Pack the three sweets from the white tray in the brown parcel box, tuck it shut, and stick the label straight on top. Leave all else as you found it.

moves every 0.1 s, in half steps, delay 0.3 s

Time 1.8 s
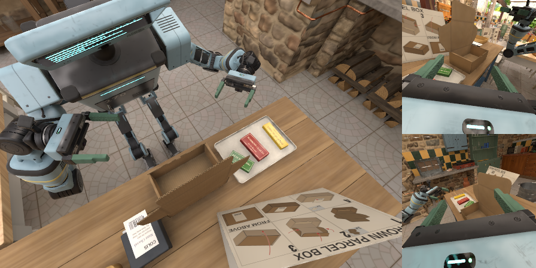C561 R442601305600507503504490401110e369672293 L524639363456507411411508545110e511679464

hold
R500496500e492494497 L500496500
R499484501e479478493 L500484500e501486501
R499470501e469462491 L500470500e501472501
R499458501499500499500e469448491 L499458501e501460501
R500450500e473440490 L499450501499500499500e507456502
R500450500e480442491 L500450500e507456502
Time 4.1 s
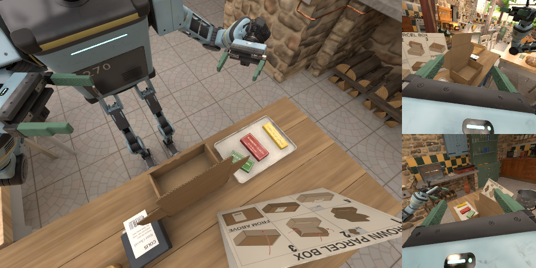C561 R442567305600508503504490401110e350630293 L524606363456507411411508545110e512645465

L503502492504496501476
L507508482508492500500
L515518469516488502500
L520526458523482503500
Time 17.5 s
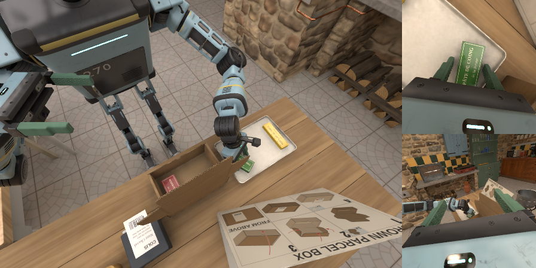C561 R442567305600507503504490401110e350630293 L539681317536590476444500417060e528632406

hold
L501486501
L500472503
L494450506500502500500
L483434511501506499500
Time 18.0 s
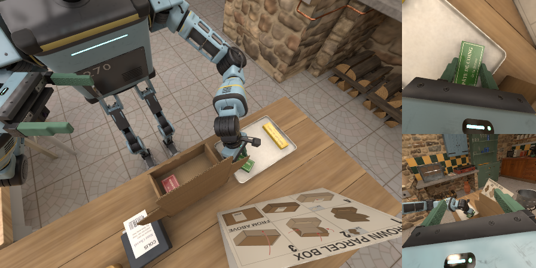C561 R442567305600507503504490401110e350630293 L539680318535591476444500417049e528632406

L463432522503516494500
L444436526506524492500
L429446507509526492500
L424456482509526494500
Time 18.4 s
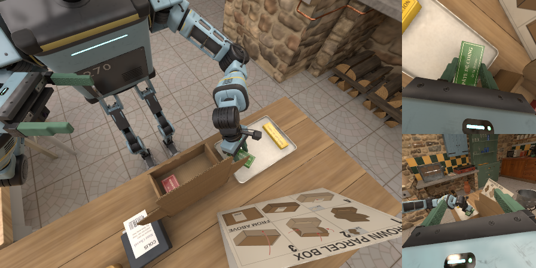C561 R442567305600507503504490401110e350630293 L536669319536590475441501419049e530629407

L419468454509526494500e485474433
L420480438506524494500e480466419
L420484432506522494500e473464418
L425488437506520494500e469466425
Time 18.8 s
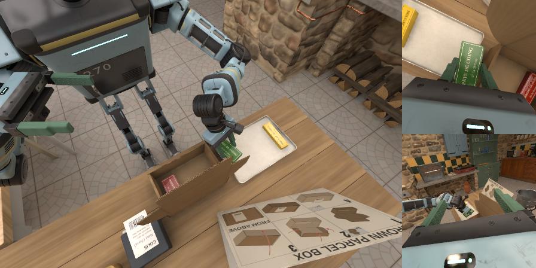C561 R442567305600507503504490401110e350630293 L520658319535590473427509432049e530625404

L447490451501516496500e472476446
L466498471501510499500
L485498487
hold
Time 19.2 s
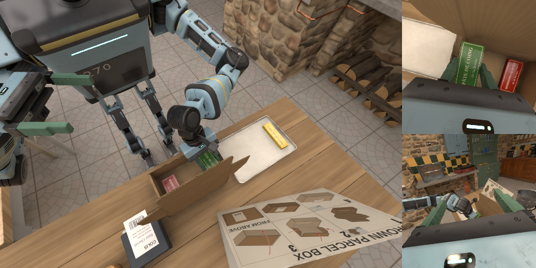C561 R442567305600507503504490401110e350630293 L504655305535589472418515445049e525618386

hold
L501508501500502500500
L504522501
L504546501499502499500
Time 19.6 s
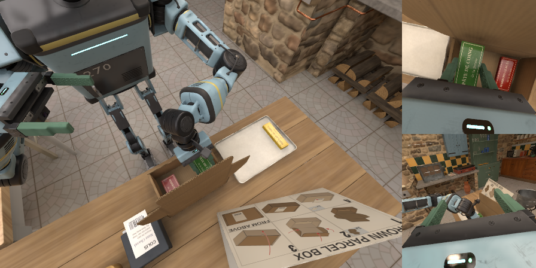C561 R442567305600507503504490401110e350630293 L501654302534589471416515448049e522616382

L504566501
L503574500
L500574500
L497560500
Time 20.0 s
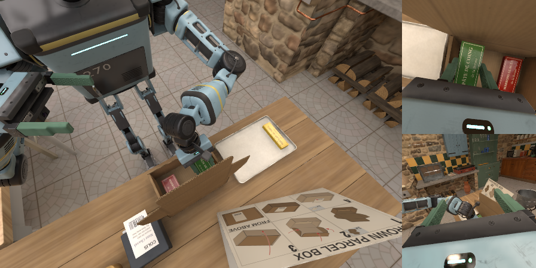C561 R442567305600507503504490401110e350630293 L502662302534589470415516449049e522619383

L499546501
L500528500
L500516500500500500510
hold
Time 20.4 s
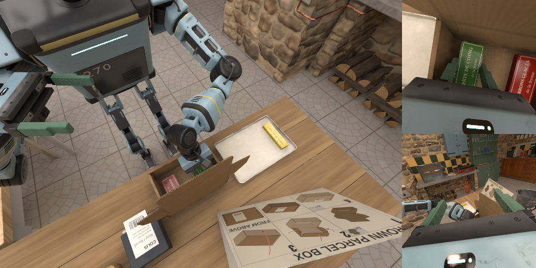C561 R442567305600507503504490401110e350630293 L502675302535589470415516449049e520625385

hold
hold
hold
hold
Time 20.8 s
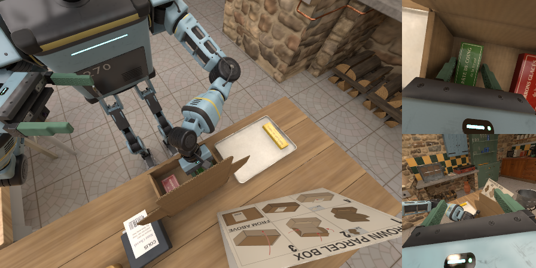C561 R442567305600507503504490401110e350630293 L502680302535589470415516449059e519627386

L500486500
L500466500
L500436500501500501500
L504416501
L517418509496500501500
L532436519490502501503
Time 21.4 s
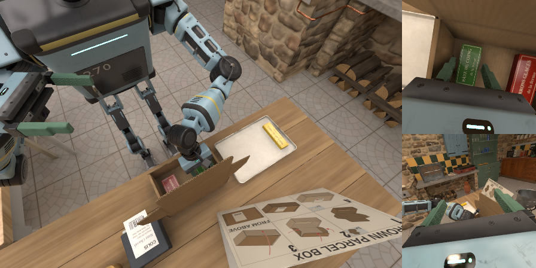C561 R442567305600507503504490401110e350630293 L502675303534589470415516449059e520626386

L558462531484502501500
L577486539477504503500
L587500547475504502500
L591504548475504502500e546490617
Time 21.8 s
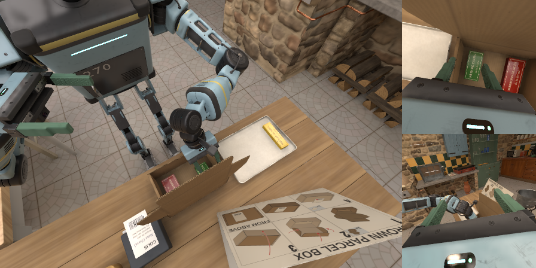C561 R442567305600507503504490401110e350630293 L507658305533588465415512449062e525620388

L594506545482504501500
L597508542490502501500
L597510540
L597512537497500500500
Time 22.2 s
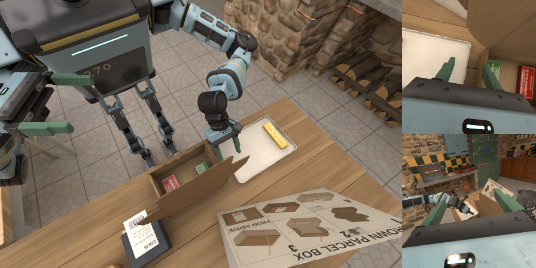C561 R442567305600507503504490401110e350630293 L526658315531580449413502450062e536618411

L598512538
L598512538500502500500e509472544
L601508538e508474537
L600502537e504480530
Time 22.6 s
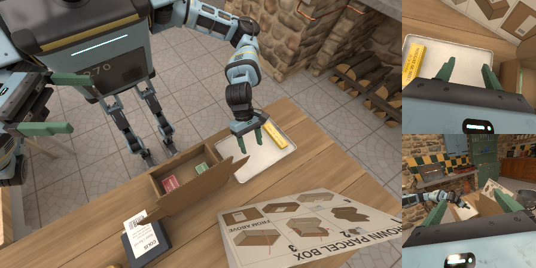C561 R442567305600507503504490401110e350630293 L548660324530578446413500451062e540615428

L594502537
L589500534501502501500
L566502525
L544498513
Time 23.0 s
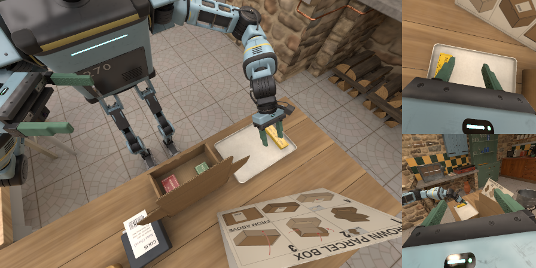C561 R442566305600507503504490401110e350630293 L570661333530578446413500451062e542610437

L520500506
hold
hold
L500510500501500499491
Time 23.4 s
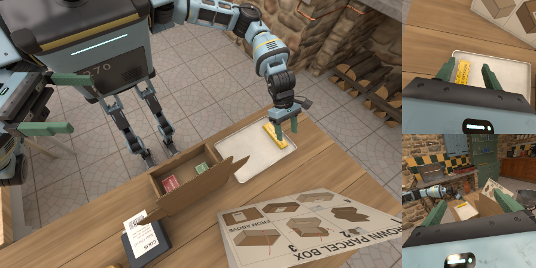C561 R442567305600507503504490401110e350630293 L583661337529579446412499452062e542608439

L500522500
L499536501
L500548503
L499550501
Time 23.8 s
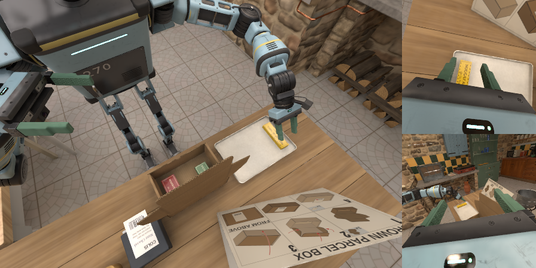C561 R442567305600507503504490401110e350630293 L583663337529579446412500452053e542608439

L500544500
L500540500
L500534500
L500522500
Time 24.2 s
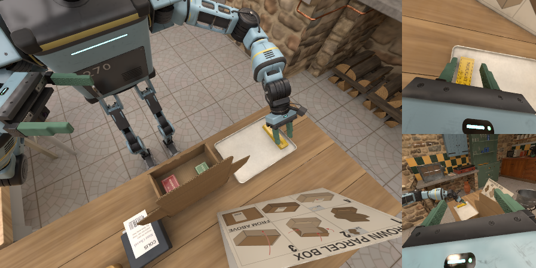C561 R442567305600507503504490401110e350630293 L583671338529579446412500452053e541612437

L500514500
L500506500
hold
L500500500500500500475
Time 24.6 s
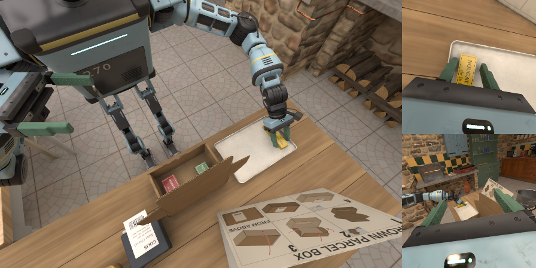C561 R442567305600507503504490401110e350630293 L583679338529579446412500452053e540615436

hold
hold
hold
hold
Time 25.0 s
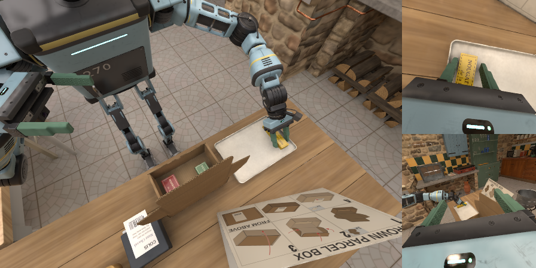C561 R442567305600507503504490401110e350630293 L583679338529579446412500452044e540615436

hold
L500488500
L500472500
L494452497
L482442493
L455446482e507478504
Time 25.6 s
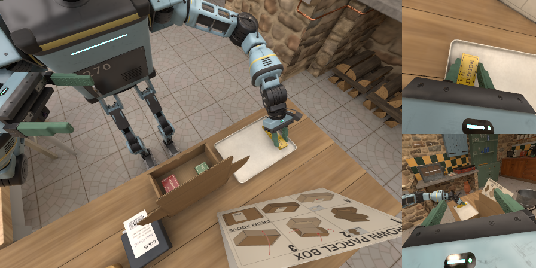C561 R442567305600507503504490401110e350630293 L583679338529579446412500452037e540615436

L431458475
L417468469
L410474465500498500500
L406478463
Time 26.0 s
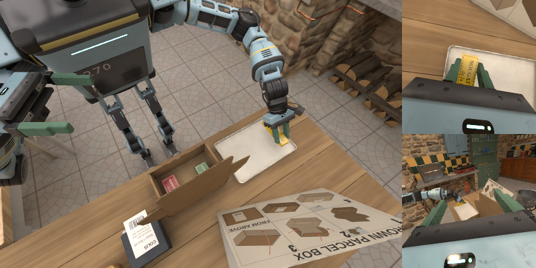C561 R442567305600507503504490401110e350630293 L578668336529579446412500452037e541610438

L406482463
L406484463e496512459
L406486463500498500500e494514450
L404488462e490518443
